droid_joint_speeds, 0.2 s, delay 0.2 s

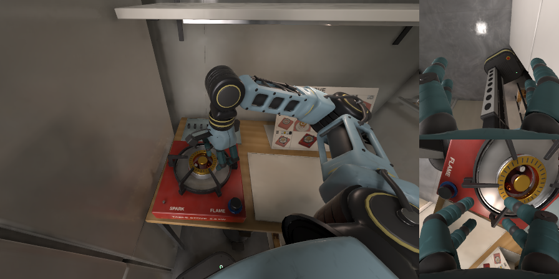R joints 87 57 -68 130 101 -106 73, 348 -178 1052, 0 -1 -100, 100 3 0, 41, tips 19 -28 131, 19 28 131, -19 28 131, -19 -28 131. L joints 77 142 -47 133 -62 109 -34, 155 459 1133, -4 7 -100, 83 -55 -7, 112, tips 19 66 131, 19 -66 131, -19 -66 131, -19 66 131. Torso joints 697. Base. Head -26 45. Camera 123 -35 1399, 63 -31 -71, -44 -90 0

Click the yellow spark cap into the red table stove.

[0.21, -0.02, -0.61, -0.52, -0.68, 0.08, -1.24, 0.79, 0.000, 0.019, -0.005, 0.000, -0.025, -0.005, 0.000, -0.025, -0.005, 0.000, 0.027, -0.005, 0.00, 0.00, -0.01, 0.00, -0.01, -0.01, 0.00, 0.00, 0.000, 0.000, 0.000, 0.000, 0.000, 0.000, 0.000, 0.000, 0.000, 0.000, 0.000, 0.000, 0.002, 0.000, 0.000, 0.00, 0.00, 0.00]
